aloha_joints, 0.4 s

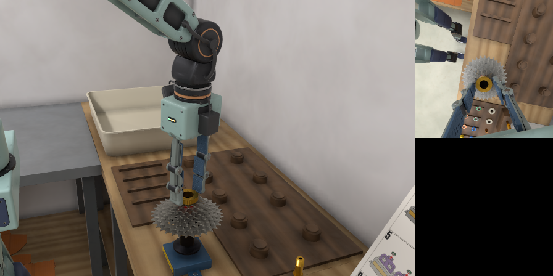R joints 77 39 72 121 -44 56 -97, 400 -132 176, -2 3 -100, 89 45 0, 48. Torso joints 435. Base. Camera 171 -753 574, 36 84 -41, 93 -38 3
[1.352, 0.685, 1.261, 2.104, -0.776, 0.984, -1.701, 0.35, 0.435, 0.000, 0.000, 0.000]

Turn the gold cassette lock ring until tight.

[1.371, 0.710, 1.290, 2.109, -0.811, 0.997, -1.842, 0.35, 0.435, 0.000, 0.000, 0.000]
